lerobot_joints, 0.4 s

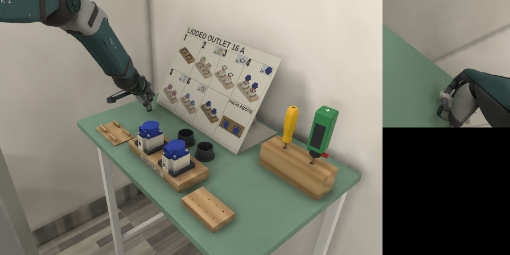R joints 45 94 50 -13 -27, 578 -517 20, -1 -38 -92, 91 -39 15, 3, tips 18 33 106, 18 58 107, 7 44 71. Torso joints 838. Base. Camera -430 -175 608, 76 -37 -54, -44 -90 1
{"j1.pos": 44.8, "j2.pos": 93.6, "j3.pos": 49.7, "j4.pos": -12.9, "j5.pos": -27.4, "grip.pos": 3, "thumb_x.pos": 17.8, "thumb_y.pos": 33.4, "thumb_z.pos": 105.7, "index_x.pos": 18.4, "index_y.pos": 58.0, "index_z.pos": 107.3, "middle_x.pos": 6.5, "middle_y.pos": 43.9, "middle_z.pos": 70.7, "t1.pos": 838.1, "forward.pos": 0.0, "left.pos": 0.0, "turn_left.pos": 0.0}

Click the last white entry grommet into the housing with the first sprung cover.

{"j1.pos": 45.2, "j2.pos": 93.8, "j3.pos": 45.7, "j4.pos": -1.9, "j5.pos": 2.8, "grip.pos": 2, "thumb_x.pos": 17.8, "thumb_y.pos": 33.7, "thumb_z.pos": 105.5, "index_x.pos": 18.2, "index_y.pos": 57.1, "index_z.pos": 106.8, "middle_x.pos": 6.4, "middle_y.pos": 43.8, "middle_z.pos": 71.2, "t1.pos": 838.1, "forward.pos": 0.1, "left.pos": 0.0, "turn_left.pos": 0.0}
